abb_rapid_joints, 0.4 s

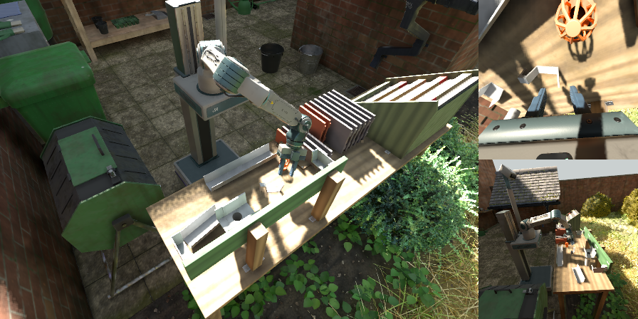R joints -154 -70 -129 105 -101 68 109, 594 8 93, 24 -41 -88, 51 82 -24, 42. Torso joints 576. Base. Camera 1015 -572 965, -52 40 -75, 60 80 1
MoveAbsJ [-153.9,-69.9,-128.9,105.1,-100.5,68.3,108.6], vmax, fine, tool0;
g_MoveTo 42.5;
Set_torso [575.7];
Set_base [0.0,0.0,0.0];

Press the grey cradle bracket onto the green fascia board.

MoveAbsJ [-153.9,-70.3,-129.2,104.5,-101.1,67.9,108.1], vmax, fine, tool0;
Set_base [-0.1,0.0,0.0];
